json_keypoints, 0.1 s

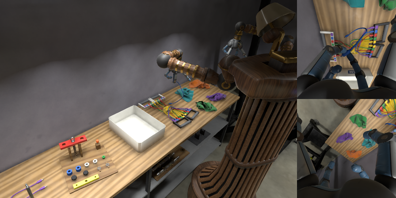R 570 -152 526, 0 0 -100, 88 47 0, 163, tips 0 -148 155, 79 1 179, 0 35 132, -80 0 179. L 694 328 271, 0 0 -100, -29 -96 0, 163, tips 0 149 155, 14 1 177, 0 -34 132, -15 -1 178. Base. Camera -899 1087 1170, 80 -25 -54, -27 -96 5
{"right": {"points": [569.0, -152.1, 646.4, 488.7, -195.0, 526.0, 650.3, -109.2, 526.7], "thumb": [0.0, -148.0, 154.8], "index": [79.4, 0.6, 179.4], "middle": [0.2, 34.5, 131.9], "ring": [-80.1, -0.1, 179.0]}, "left": {"points": [694.2, 327.6, 390.7, 667.7, 240.3, 270.4, 720.5, 415.7, 271.0], "thumb": [0.0, 148.5, 154.7], "index": [13.7, 0.7, 177.3], "middle": [0.1, -34.2, 132.3], "ring": [-14.9, -0.8, 177.6]}, "base": [0.0, 0.0, 0.000]}

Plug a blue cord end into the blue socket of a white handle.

{"right": {"points": [568.9, -151.7, 646.5, 488.7, -194.7, 526.2, 650.1, -109.0, 526.8], "index": [80.1, 1.4, 179.3], "middle": [0.2, 34.7, 132.1], "ring": [-79.7, -0.1, 179.0]}, "left": {"points": [692.0, 350.4, 352.8, 665.7, 262.9, 232.6, 719.3, 438.0, 233.0], "thumb": [0.0, 148.4, 154.9], "index": [-1.8, 0.3, 167.7], "middle": [0.1, -33.7, 132.7], "ring": [0.3, -0.3, 168.3]}}
